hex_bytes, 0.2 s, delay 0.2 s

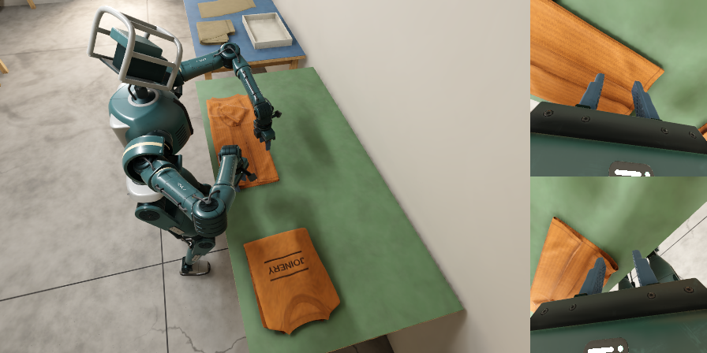R -65 966 690, 12 99 11, -41 15 -90, 44. L 33 994 940, 6 100 8, 50 3 -86, 45. Base. Camera 1943, 3 80 60, 100 -3 0

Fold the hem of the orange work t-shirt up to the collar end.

7437558D77ED79D66E92E7D48F78C48227BF8A3968800800800
